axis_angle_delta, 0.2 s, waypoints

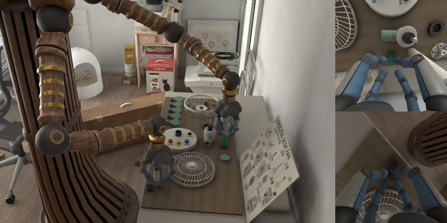R 463 -309 833, 0 0 -100, -3 100 0, 32, tips 0 -26 179, 26 0 179, 0 26 179, -26 0 179. L 764 10 892, 0 0 -100, -62 78 0, 37, tips 0 28 179, 29 0 179, 0 -28 179, -29 0 179. Base. Camera 623 -1470 1886, -9 85 -52, 99 10 0

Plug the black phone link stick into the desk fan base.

right position: 0.0 0.0 -1.0; rotation: 0.11 0.13 -0.99 0.5; gripper: 3.2; index: 0.0 0.0 0.1; middle: 0.0 0.0 0.1; ring: -0.1 0.0 0.0
left position: 0.0 0.0 0.0; gripper: 3.8; thumb: 0.0 0.0 -0.1; index: 0.0 0.0 0.0; middle: 0.0 0.0 0.0; ring: 0.0 0.0 -0.1
base: 0.0 0.0 0.0
